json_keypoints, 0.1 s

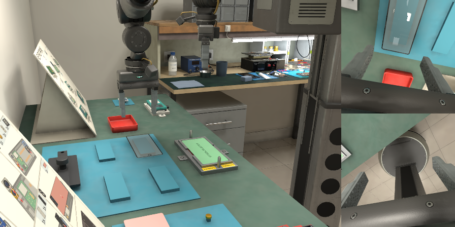R 313 -10 209, 0 0 -100, 0 -100 0, 110. L 507 199 96, 0 0 -100, 93 37 0, 80. Camera 363 1089 390, 5 -95 -32, -100 -6 0
{"right": {"points": [312.8, -9.9, 329.4, 312.8, 55.1, 209.4, 312.8, -74.9, 209.4]}, "left": {"points": [507.4, 198.4, 215.8, 553.6, 217.3, 95.7, 460.6, 180.1, 95.9]}}

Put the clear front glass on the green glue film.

{"right": {"points": [312.9, -10.0, 329.4, 312.9, 55.1, 209.4, 312.9, -74.9, 209.3]}, "left": {"points": [505.8, 202.2, 213.7, 552.2, 221.0, 93.7, 459.2, 183.8, 93.7]}}
